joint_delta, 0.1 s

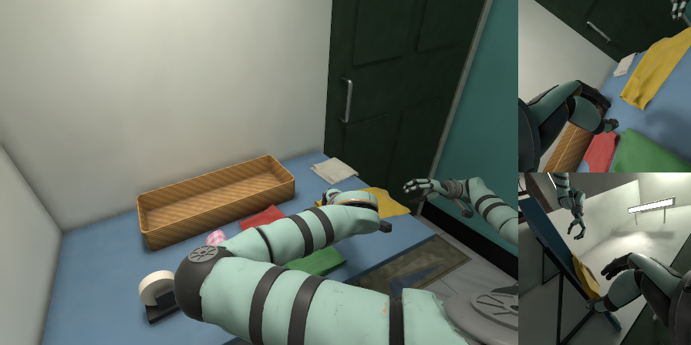R joints 32 12 40 59 135 -120 -63, 528 -262 776, 45 76 -47, 10 48 87, 50, tips 13 8 105, 18 70 105, 4 71 105. L joints 72 57 -74 129 41 -83 98, 499 84 881, 34 -1 -94, -85 41 -31, 23, tips 12 -22 105, 18 -57 105, 4 -57 105. Torso joints 196. Base. Camera 88 427 1370, 77 -31 -56, -42 -91 -8

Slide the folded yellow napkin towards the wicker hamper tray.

R498485499505493507491499t500500500i500499500m500499500 L500500500500500500500501t500500500i500500500m500500500 B500500500
